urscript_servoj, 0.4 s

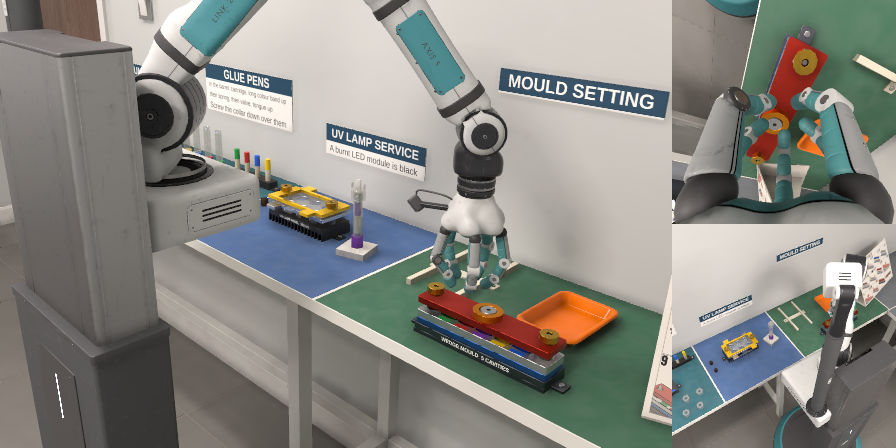R joints 46 32 112 0 36 -15, 403 -355 126, 0 0 -100, 86 -51 0, 40, tips 0 -28 147, 27 -9 147, 17 22 147, -16 23 147, -27 -9 147. Torso joints 737. Base. Camera -470 -944 633, 64 67 -37, 72 -69 1
servoj([0.8034, 0.5636, 1.9467, -0.0005, 0.6280, -0.2621])
rq_move(190)
set_thumb([0.000, -0.028, 0.147])
set_index([0.027, -0.009, 0.147])
set_middle([0.017, 0.022, 0.147])
set_ring([-0.016, 0.023, 0.147])
set_little([-0.027, -0.009, 0.147])
set_torso([0.737])
set_base([0.000, 0.000, 0.0000])

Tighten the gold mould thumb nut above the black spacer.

servoj([0.7387, 0.5141, 2.0466, 0.0017, 0.5781, -0.8616])
set_thumb([0.000, -0.029, 0.147])
set_index([0.026, -0.009, 0.147])
set_little([-0.027, -0.008, 0.147])
